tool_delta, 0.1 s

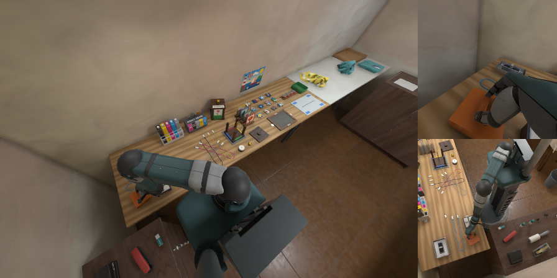R -457 967 200, -38 85 -36, -69 0 72, 22, tips 15 21 124, 14 73 125, 6 44 71. Base. Camera 1016, 0 83 55, 100 0 0

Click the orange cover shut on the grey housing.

R503500495500500500485t505545480i508455479m500500497 B500500500
